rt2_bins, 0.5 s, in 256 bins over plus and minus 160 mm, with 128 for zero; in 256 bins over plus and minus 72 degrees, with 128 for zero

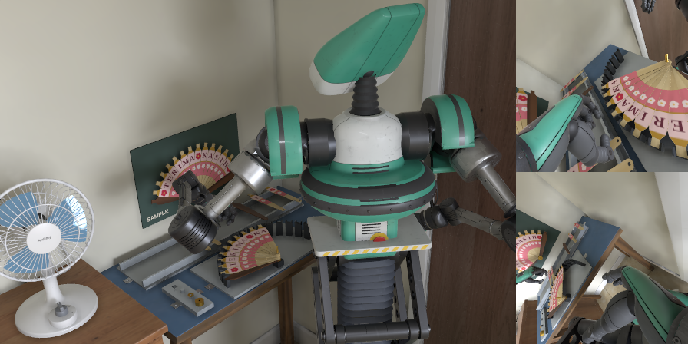R 180 -85 108, -17 96 -23, 85 2 -52, 96, tips 15 -12 123, 21 106 124, 4 106 125, -13 107 122, -28 104 102. L 320 392 76, -1 -1 -100, -59 81 0, 18, tips 17 -23 107, 17 -70 108, 6 -43 74, -10 -40 66, -22 -39 59. Base. Camera -1293 283 1015, 91 -1 -42, -4 -100 -6

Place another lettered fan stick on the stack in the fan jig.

0 128 128 128 128 128 128 0 128 128 128 128 128 128 128 128 128 128 128 128 128 128 128 156 169 100 127 128 136 205 128 128 128 128 128 128 128 128 128 128 128 128 128 128 128 128 128 128
